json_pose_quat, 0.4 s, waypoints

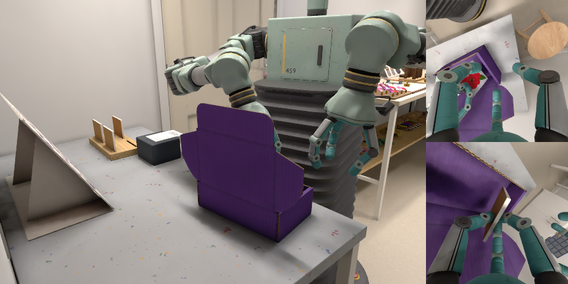R 514 101 123, 3 43 -90, 7 90 43, 2, tips 0 -14 146, 6 3 146, -5 4 144. L 493 239 163, 7 -18 -98, 4 98 -17, 64, tips 0 40 147, 35 -20 147, -35 -20 147. Base. Camera 1099 415 416, -74 -59 -33, -62 79 -3
{"right": {"position": [0.514, 0.101, 0.123], "rotation": [0.009, 0.039, 0.974, 0.222], "gripper": 0.002, "thumb": [0.000, -0.014, 0.146], "index": [0.006, 0.003, 0.146], "middle": [-0.005, 0.004, 0.144]}, "left": {"position": [0.493, 0.239, 0.163], "rotation": [0.035, 0.015, 0.995, -0.088], "gripper": 0.064, "thumb": [0.000, 0.040, 0.147], "index": [0.035, -0.020, 0.147], "middle": [-0.035, -0.020, 0.147]}, "base": [0.000, 0.000, 0.000]}

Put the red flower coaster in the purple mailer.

{"right": {"position": [0.516, 0.105, 0.082], "rotation": [0.010, 0.038, 0.969, 0.243], "gripper": 0.004, "thumb": [-0.001, 0.005, 0.136], "index": [-0.005, -0.011, 0.136], "middle": [0.009, -0.008, 0.132]}, "left": {"position": [0.493, 0.238, 0.163], "rotation": [0.032, 0.014, 0.996, -0.086], "index": [0.034, -0.020, 0.146]}}
